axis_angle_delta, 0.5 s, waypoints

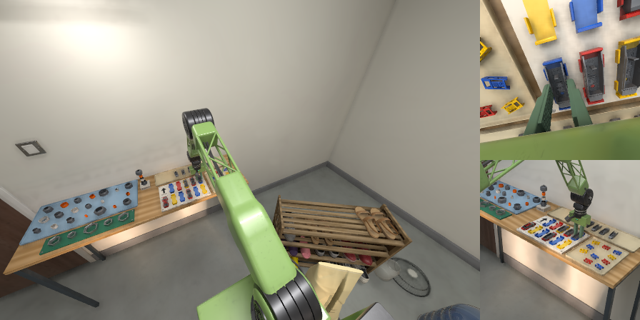R 998 26 17, 0 0 -100, 0 100 0, 26. Base. Camera 18 155 930, 71 -36 -61, -45 -89 0

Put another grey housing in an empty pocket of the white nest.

position: 0.0 0.0 0.4; gripper: 3.6
